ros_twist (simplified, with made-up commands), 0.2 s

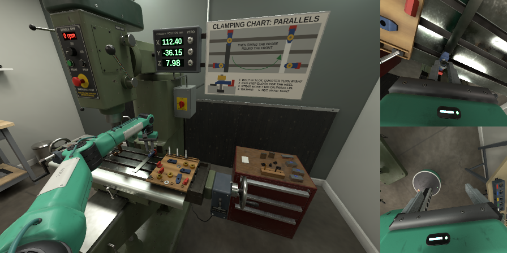R 393 -423 380, 0 0 -100, 0 -100 0, 110. L 640 672 52, 0 0 -100, -49 87 0, 22. Base. Head 32 24. Camera 133 50 553, 77 48 -41, 53 -85 0

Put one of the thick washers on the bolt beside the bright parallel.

right_twist: {linear: {x: 0.000, y: 0.000, z: 0.000}, angular: {x: 0.00, y: 0.00, z: 0.00}}
right_gripper: {position: 0.110}
left_twist: {linear: {x: 0.001, y: 0.000, z: -0.012}, angular: {x: 0.00, y: 0.00, z: 0.00}}
left_gripper: {position: 0.000}
cmd_vel: {linear: {x: 0.000, y: 0.000}, angular: {z: 0.00}}
head: {pan: 0.00, tilt: 0.00}
